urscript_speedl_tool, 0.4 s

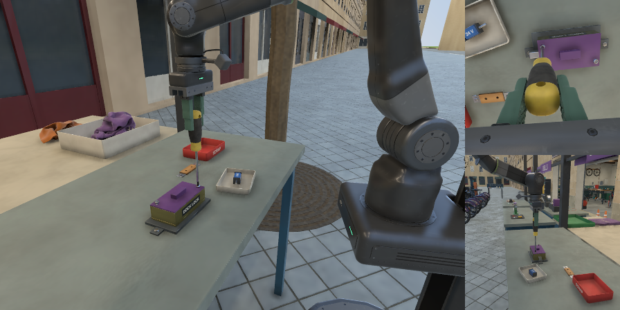R -92 178 637, 0 100 0, -45 0 -89, 31. Base. Camera 404, 0 38 93, 100 0 0

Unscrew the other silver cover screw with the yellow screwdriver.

speedl(in_tool([0.001, 0.004, 0.000, -0.02, 0.01, -2.10]), a=5)
rq_move(255)
set_base([0.000, 0.000, 0.000])
